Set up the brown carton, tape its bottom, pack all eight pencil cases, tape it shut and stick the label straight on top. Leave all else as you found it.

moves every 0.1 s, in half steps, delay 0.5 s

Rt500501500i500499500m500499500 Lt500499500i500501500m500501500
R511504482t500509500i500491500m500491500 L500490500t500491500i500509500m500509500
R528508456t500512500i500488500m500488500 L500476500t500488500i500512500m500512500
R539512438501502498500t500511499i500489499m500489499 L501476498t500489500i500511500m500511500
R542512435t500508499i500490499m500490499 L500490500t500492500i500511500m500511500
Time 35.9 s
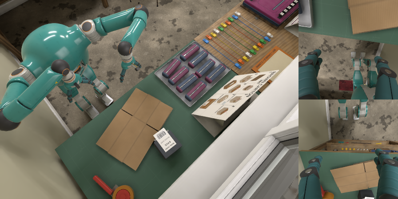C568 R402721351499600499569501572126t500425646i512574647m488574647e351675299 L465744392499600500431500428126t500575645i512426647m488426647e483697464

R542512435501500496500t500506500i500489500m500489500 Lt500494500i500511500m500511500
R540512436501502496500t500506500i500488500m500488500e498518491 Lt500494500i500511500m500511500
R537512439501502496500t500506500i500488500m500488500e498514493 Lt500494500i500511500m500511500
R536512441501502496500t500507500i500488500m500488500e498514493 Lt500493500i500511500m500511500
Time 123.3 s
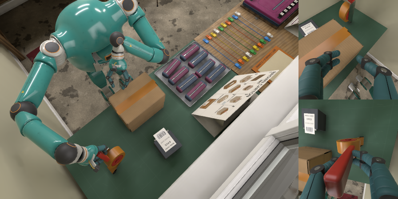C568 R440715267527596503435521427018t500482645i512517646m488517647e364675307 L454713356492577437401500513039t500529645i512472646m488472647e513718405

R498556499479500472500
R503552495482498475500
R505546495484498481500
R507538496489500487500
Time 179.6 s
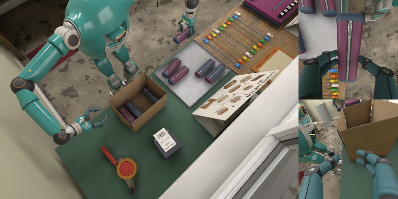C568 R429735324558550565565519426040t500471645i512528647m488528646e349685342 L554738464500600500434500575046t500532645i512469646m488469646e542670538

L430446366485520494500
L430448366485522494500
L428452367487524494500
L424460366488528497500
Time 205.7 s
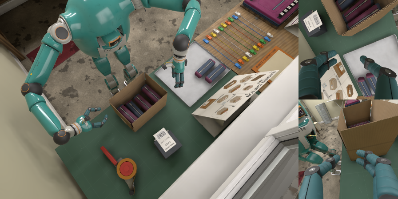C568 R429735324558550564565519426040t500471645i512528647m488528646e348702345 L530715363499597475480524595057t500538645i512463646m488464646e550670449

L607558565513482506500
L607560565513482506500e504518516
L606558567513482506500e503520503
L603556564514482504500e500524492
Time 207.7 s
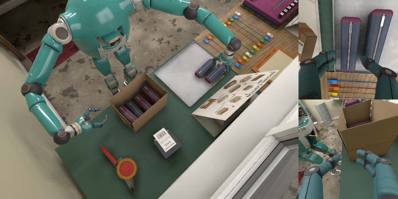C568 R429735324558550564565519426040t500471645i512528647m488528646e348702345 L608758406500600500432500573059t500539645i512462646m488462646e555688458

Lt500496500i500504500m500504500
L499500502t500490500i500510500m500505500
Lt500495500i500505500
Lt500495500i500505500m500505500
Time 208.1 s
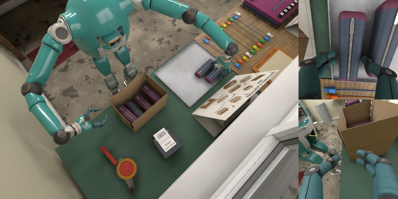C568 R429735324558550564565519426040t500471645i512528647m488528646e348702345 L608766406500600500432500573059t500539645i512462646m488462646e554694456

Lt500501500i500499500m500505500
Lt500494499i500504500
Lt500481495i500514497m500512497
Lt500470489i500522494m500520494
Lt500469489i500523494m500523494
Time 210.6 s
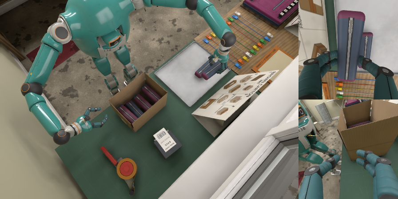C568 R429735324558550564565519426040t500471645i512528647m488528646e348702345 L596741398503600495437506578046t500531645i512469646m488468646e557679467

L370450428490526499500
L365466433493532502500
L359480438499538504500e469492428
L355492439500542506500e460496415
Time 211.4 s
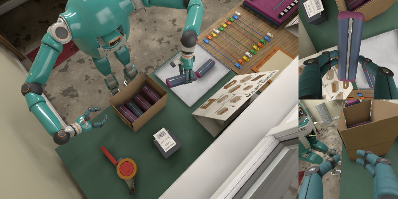C568 R429735324558550564565519426040t500471645i512528647m488528646e348702345 L541713366503597476470524592046t500531645i512468646m488468646e552669454

L377526449499550504500
L412564458495560497500
L448602470487570493500
L476626481475564500500e512580503
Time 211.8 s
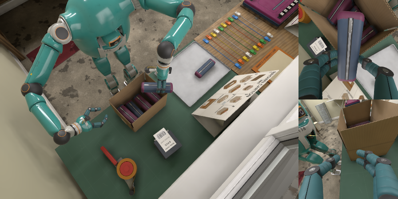C568 R429735324558550564565519426040t500471645i512528647m488528646e348703345 L504712352491597479503521598046t500531645i512468646m488468646e542668435

L489628487468548510500e533590525
L494614492474528514500t500477493i500519495m500518496e528582528
L496590493485510510500
L490560489
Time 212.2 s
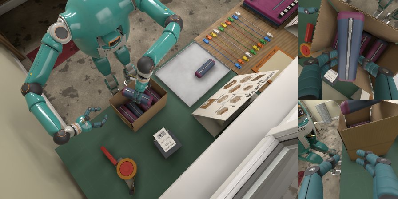C568 R429735324558550564565519426040t500471645i512528647m488528646e348702345 L482719343483597483537522590046t500531645i512468646m488468646e527673418

L483536485t500481495i500515497m500515497
L487514488t500493499i500506499m500506499
L497504497t500501500i500499500m500499500
L501498502t500502500i500498500m500498500
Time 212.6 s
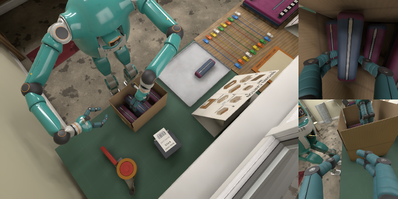C568 R429735324558550564565519426040t500471645i512528647m488528646e348702345 L477747339470591473565540565046t500531645i512468646m488468646e530691421

Lt500502500i500497500m500497500
Lt500502500i500497500m500497500
Lt500502500
Lt500502500
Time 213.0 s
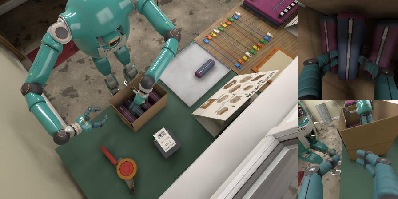C568 R429735324558550564565519426040t500471645i512528647m488528646e348702345 L475754336469591472564542564046t500532645i512468646m488468646e527697420

Lt500502500
L502494501i500499500
L507466506
L511432511502500499500
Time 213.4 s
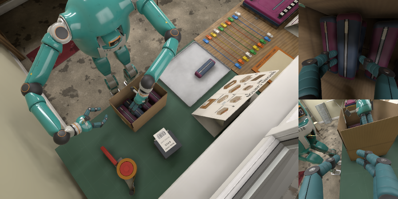C568 R429735324558550564565519426040t500471645i512528647m488528646e348702345 L475754337469591472564542564052t500535645i512465646m488465646e528697420

L519402515516494486500
L522388520531484475500
L524386525530460487500e483408485
L531394533520436503500e515428514
L555416543510428509500e543448540
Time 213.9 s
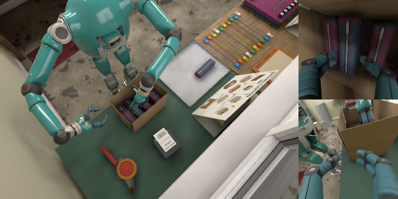C568 R429735324558550564565519426040t500471645i512528647m488528646e348702345 L476749338470591472564542564056t500537645i512464646m488464646e529695420

L577438553504434507500
L602468566501442502500
L622490578499448496500
L633498583498450493500e572488610
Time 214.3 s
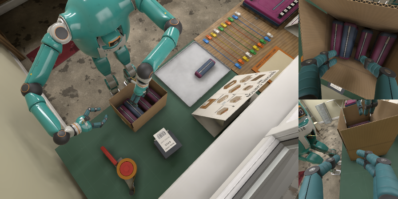C568 R428735324558550564565519426040t500471645i512528647m488528646e348702345 L481726343483597484551523583056t500537645i512464646m488464646e526678418

L633500583498452493500e560488611
L632504580500454494500e547494605
L628512579502456494500t500504500i500497500m500496500e536496605
L620522577503462497500i500496500e526498596
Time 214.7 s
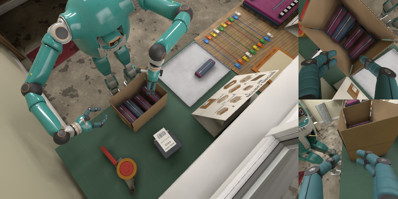C568 R429735324558550564565519426040t500471645i512528647m488528646e348702345 L500715355489597479506522597056t500537645i512464646m488464646e539670431

L613534575506468500500e518504581
L605548571512474503500e513510570
L601556570513478506500
L597562571515480506500
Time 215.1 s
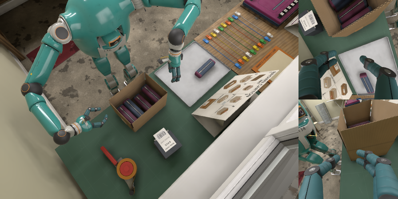C568 R429735324558550564565519426040t500471645i512528647m488528646e348702345 L526715371501597475477524594056t500537645i512464646m488464646e553669455

L598558569513482506500
L597562571513482506500
L597562571513480506500
L598562569513480506500
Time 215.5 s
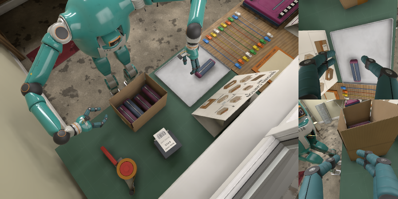C568 R429735324558550564565519426040t500471645i512528647m488528646e348702345 L554724390506598482452519586063t500541645i512460646m488460646e557669474

L594558566513480506500e502518501
L559538544e500506500
L521512516502496499500
hold
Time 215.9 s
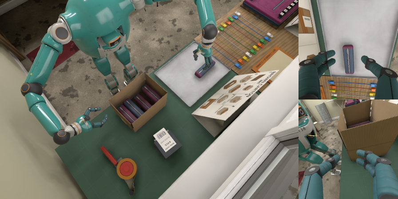C568 R429735324558550564565519426040t500471645i512528647m488528646e348702345 L575737406503600493439508579063t500541645i512460646m488460646e558673483

L498502499
L501504498
L501528496
L502554494500502500500
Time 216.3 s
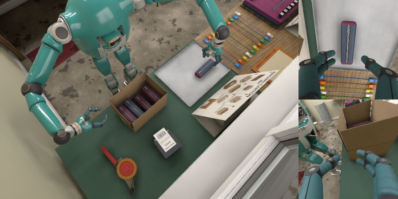C568 R429735324558550564565519426040t500471645i512528647m488528646e348702345 L591747417500600500431500572063t500541645i512460646m488460646e558676484

L501562496
L501556498
L501550498
L500546500
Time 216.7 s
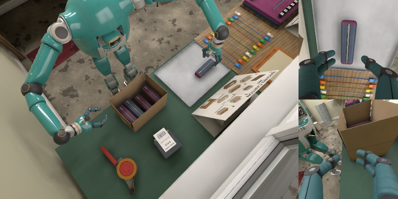C568 R429735324558550564565519426040t500471645i512528647m488528646e348702345 L591748417500600500430500572063t500541645i512460646m488460646e558676484

L498530499
hold
hold
Lt500497500i500503500m500503500
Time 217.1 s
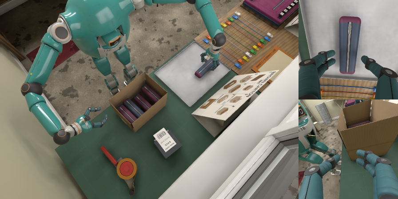C568 R429735324558550564565519426040t500471645i512528647m488528646e348702345 L591761416500600500431500572063t500541645i512460646m488460646e559682482

Lt500488500i500512500m500512500
Lt500493500i500505500m500505500
Lt500499500
Lt500496500i500503500m500503500
Lt500483496i500513498m500513498
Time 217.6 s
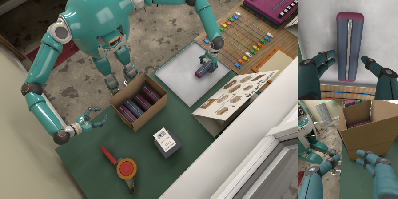C568 R429735324558550564565519426040t500471645i512528647m488528646e348702345 L591766416500600500431500572063t500541645i512460646m488460646e559685481

Lt500472491i500522495m500522495
Lt500470488i500524493m500524493
Lt500472490i500522494m500522494
Lt500473491
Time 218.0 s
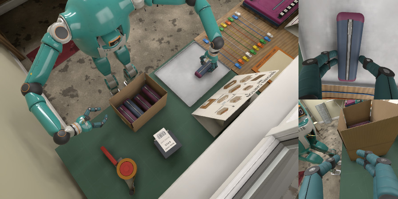C568 R429735324558550564565519426040t500471645i512528647m488528646e348702345 L591766416500600500431500572051t500534645i512466647m488466647e559685481

Lt500475492
Lt500476493i500521495m500521495
hold
Lt500477493i500520495m500520495
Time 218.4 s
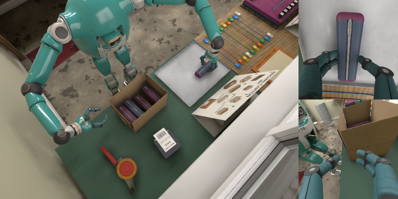C568 R429735324558550564565519426040t500471645i512528647m488528646e348702345 L591766416500600500431500572045t500531645i512468646m488468646e559685481

Li500519495m500519495
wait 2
L500454500t500478493
L497408497
L476392481496504499500
L448406463494510498500e496454507
L420414444491516496500e497460497
L401420428487520494500
L392426422485522494500
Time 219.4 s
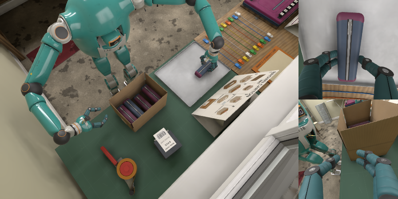C568 R429735324558550564565519426040t500471645i512528647m488528646e348702345 L591762416500600500431500572046t500531645i512468647m488468646e559683481

L390424421485522494500
L390424421487522494500
L390426421487524494500e492478444
L388436423488526497500e487480430
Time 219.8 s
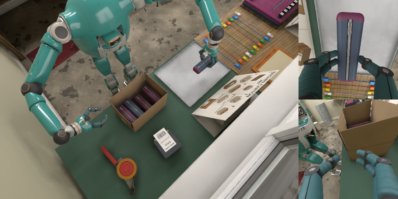C568 R429735324558550564565519426040t500471645i512528647m488528646e349702345 L581741409503600495436505577046t500531645i512468647m488468646e558674483

L384450424492530498500e484490421
L380466423495538503500e476492411
L374484421498544506500e468498403
L372492421500546506500
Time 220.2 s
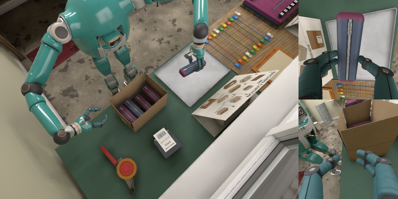C568 R429735324558550564565519426040t500471645i512528647m488528646e349702345 L557724391506598484450517585046t500531645i512468647m488468646e557670476

L370498422502546507500
L369500424502548507500
L373504425502550507500e426506398
L397528437506554500500
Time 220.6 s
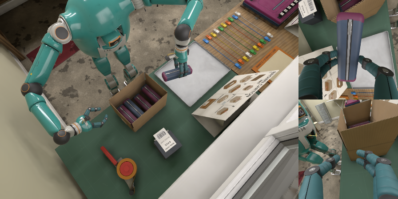C568 R429735324558550564565519426040t500471645i512528647m488528646e348702345 L532713374503597477472523593046t500531645i512468647m488468646e554667459

L424556451511560490500
L455588465513566481500
L478608480513566474500
L499620498510552478500e466546472
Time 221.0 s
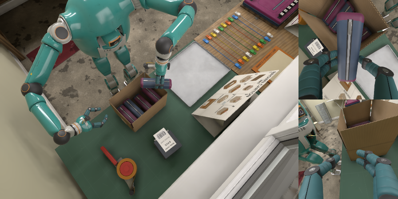C568 R429735324558550564565519426040t500471645i512528647m488528646e348702345 L503712357490597480505521598046t500531645i512468647m488468646e542669435

L510614509506532485500e492546492
L512570509502514492500
L505522503
hold
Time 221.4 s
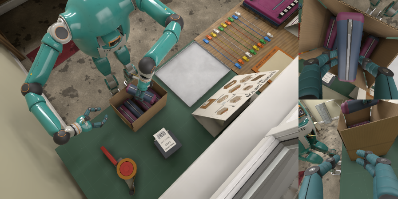C568 R429735324558550564565519426040t500471645i512528647m488528646e348702345 L486720347488599491542513590046t500531645i512468647m488468646e525674417

hold
L501522502
L505544503
L503548503
